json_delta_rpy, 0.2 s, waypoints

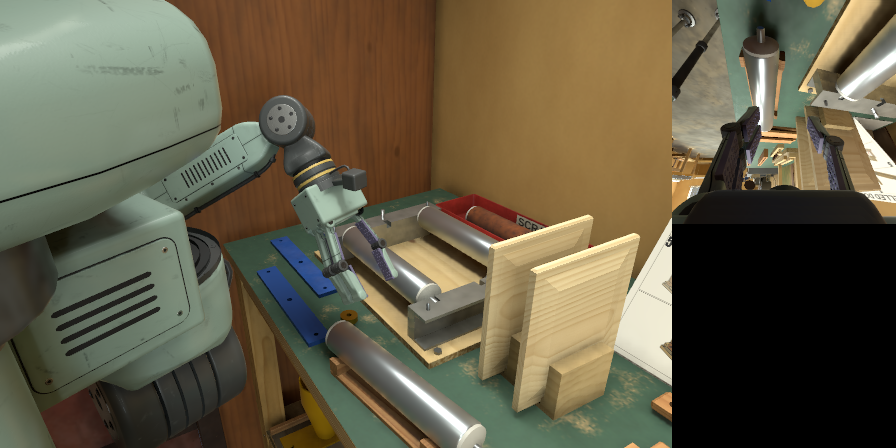R 534 23 127, -2 -59 -81, 100 -7 3, 60. Base. Camera 104 -343 477, 65 64 -42, 68 -73 -6

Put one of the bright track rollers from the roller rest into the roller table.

{"arm": {"position": {"x": -29.9, "y": -4.2, "z": -11.7}, "rotation": {"roll": -3.3, "pitch": 1.8, "yaw": -6.2}}}
